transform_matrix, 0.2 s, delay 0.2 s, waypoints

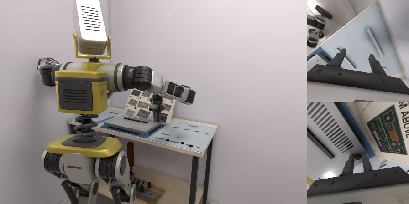R 462 -247 45, 0 0 -100, 77 -64 0, 24. L 510 271 132, -1 -1 -100, 91 40 -1, 70. Base. Camera -740 -379 427, 97 13 -20, 14 -99 3
right matrix: 0.644 0.765 0.002 0.462 0.765 -0.644 -0.001 -0.247 0.000 0.002 -1.000 0.045; gripper: 0.024
left matrix: -0.405 0.914 -0.009 0.510 0.914 0.405 -0.006 0.271 -0.002 -0.011 -1.000 0.132; gripper: 0.070
base: 0.000 0.000 0.000

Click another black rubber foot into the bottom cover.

right matrix: 0.643 0.766 0.006 0.461 0.766 -0.643 0.000 -0.247 0.004 0.005 -1.000 0.062
left matrix: -0.405 0.914 -0.009 0.509 0.914 0.405 -0.007 0.271 -0.003 -0.011 -1.000 0.132
